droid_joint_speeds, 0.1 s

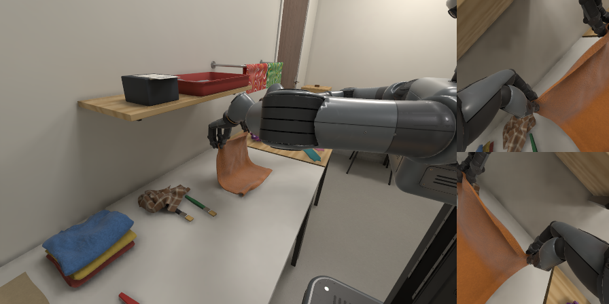R joints 55 61 -56 103 48 -57 45, 679 -182 979, 11 -1 -99, 97 24 10, 0, tips 15 38 124, 24 52 125, 6 53 125, -13 48 121. L joints 83 51 -88 98 49 -51 69, 685 50 982, 11 0 -99, -96 25 -11, 0, tips 16 -39 124, 24 -52 125, 6 -48 125, -13 -47 121. Torso joints 648. Base. Camera 263 689 1317, 46 -77 -43, -85 -52 2

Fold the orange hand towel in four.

[0.02, -0.27, -0.12, -0.46, -0.06, 0.21, -0.14, 1.00, 0.000, 0.000, 0.000, 0.000, 0.000, 0.000, 0.000, 0.000, 0.000, 0.000, 0.000, 0.000, -0.04, -0.27, -0.18, -0.47, -0.02, 0.28, -0.04, 1.00, 0.000, 0.000, 0.000, 0.000, 0.000, 0.000, 0.000, 0.000, 0.000, 0.000, 0.000, 0.000, -0.006, 0.000, 0.000, 0.00]
